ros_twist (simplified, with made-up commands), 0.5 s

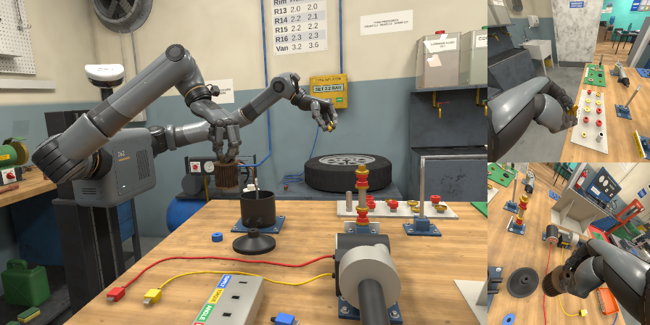R 595 -284 248, 0 1 -100, 89 -45 -1, 16, tips 17 29 123, 25 62 125, 6 62 124, -14 43 56. L 800 149 266, 33 -46 -82, -81 -59 0, 9, tips 17 -31 124, 25 -58 125, 6 -55 124, -14 -43 56. Base. Camera 902 -1044 374, -32 93 -18, 95 31 -7

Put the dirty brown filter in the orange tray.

right_twist: {linear: {x: -0.023, y: -0.233, z: 0.003}, angular: {x: -0.01, y: 0.00, z: -0.38}}
right_gripper: {position: 0.002}
right_thumb: {thumb_x: 0.000, thumb_y: 0.000, thumb_z: 0.000}
right_index: {index_x: 0.000, index_y: 0.000, index_z: 0.000}
right_middle: {middle_x: 0.000, middle_y: 0.000, middle_z: 0.000}
right_ring: {ring_x: 0.000, ring_y: 0.000, ring_z: 0.000}
left_twist: {linear: {x: 0.000, y: 0.000, z: 0.000}, angular: {x: 0.00, y: 0.00, z: 0.00}}
left_gripper: {position: 0.000}
left_thumb: {thumb_x: 0.000, thumb_y: 0.000, thumb_z: 0.000}
left_index: {index_x: 0.000, index_y: 0.000, index_z: 0.000}
left_middle: {middle_x: 0.000, middle_y: 0.000, middle_z: 0.000}
left_ring: {ring_x: 0.000, ring_y: 0.000, ring_z: 0.000}
cmd_vel: {linear: {x: 0.000, y: 0.000}, angular: {z: 0.000}}
